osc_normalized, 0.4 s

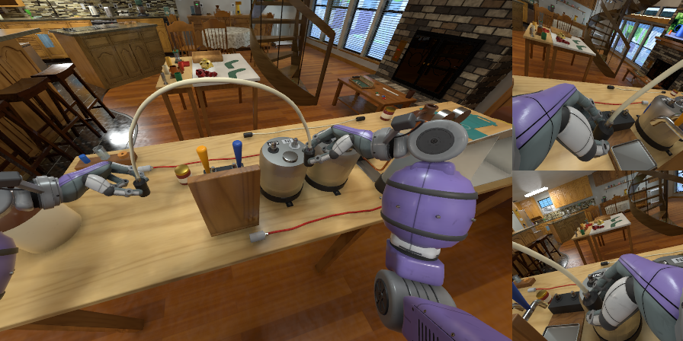R 496 -139 259, -3 77 -64, 100 4 1, 21, tips 15 28 124, 24 62 126, 6 64 125, -10 43 56. L 440 298 203, 9 -80 -59, -99 -13 2, 21, tips 16 -27 124, 24 -63 125, 6 -63 125, -10 -42 56. Base. Head 0 46. Camera 164 0 544, 70 0 -72, 0 -100 0

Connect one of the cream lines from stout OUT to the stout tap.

[0.299, 0.071, 0.197, 0.195, 0.088, -0.358, 0.88, 0.000, 0.000, 0.000, 0.000, 0.000, 0.000, 0.000, 0.000, 0.000, 0.000, 0.000, 0.000, 0.582, -0.401, -0.009, -0.196, 0.029, -0.064, 0.88, 0.000, 0.000, 0.000, 0.000, 0.000, 0.000, 0.000, 0.000, 0.000, 0.000, 0.000, 0.000, 0.000, 0.000, 0.000, 0.000, 0.000]
